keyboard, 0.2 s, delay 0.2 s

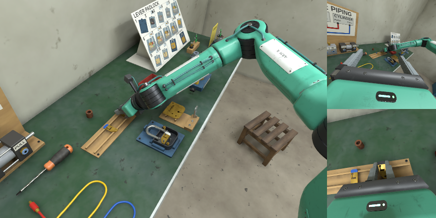R -130 644 642, -62 71 35, 48 -2 88, 22. L -84 359 66, -22 7 97, 96 -15 23, 110. Base. Camera 675, 5 70 71, 100 -7 0

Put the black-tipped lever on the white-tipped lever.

R> d19 r26 s11 k5 e8 l2 x22
